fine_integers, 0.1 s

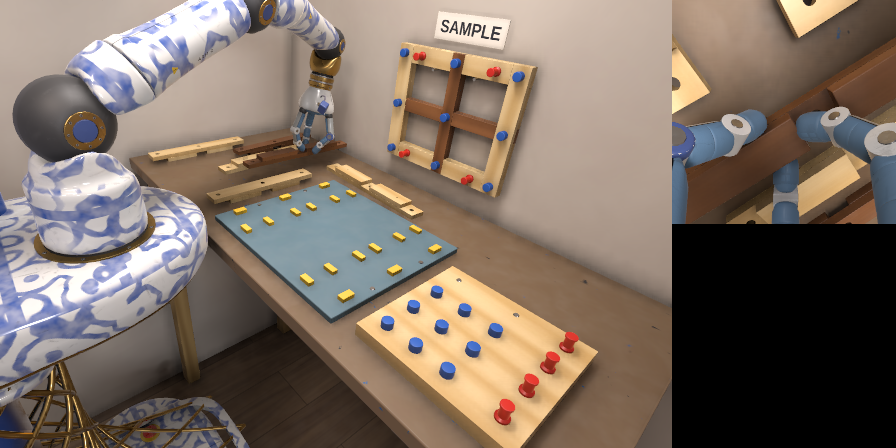R 594 185 903, -22 0 -98, -49 87 11, 25, tips 0 -21 145, 16 8 144, -18 12 145. Base. Camera -25 -615 1276, 58 63 -51, 76 -65 6
59413,18538,90342,7580,-28240,-824,2492,0,-2143,14501,1573,845,14353,-1839,1225,14488,0,0,0

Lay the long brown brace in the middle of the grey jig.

59403,18567,90890,7578,-28215,-823,1007,0,-843,13901,604,359,13866,-439,-274,13588,3,3,0
